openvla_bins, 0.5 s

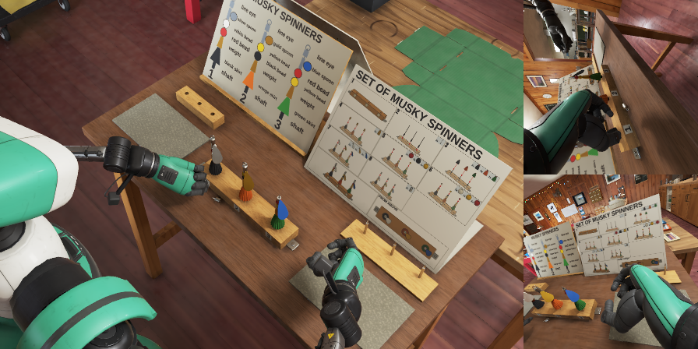R 122 154 1171, -47 -19 86, 81 -47 35, 9, tips 18 30 106, 18 64 107, 7 44 74, -10 40 66, -22 39 59. L -156 18 1386, 40 -1 92, -81 -48 35, 18, tips 15 -24 124, 15 -70 126, 6 -44 75, -10 -40 66, -21 -39 60. Base. Camera 1181, 1 -60 -80

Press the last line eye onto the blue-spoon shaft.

128 128 128 128 128 128 23 128 128 128 128 128 128 128 128 128 128 128 128 128 128 128 156 148 143 128 128 128 48 128 128 128 128 128 128 128 128 128 128 128 128 128 128 128 128 128 128
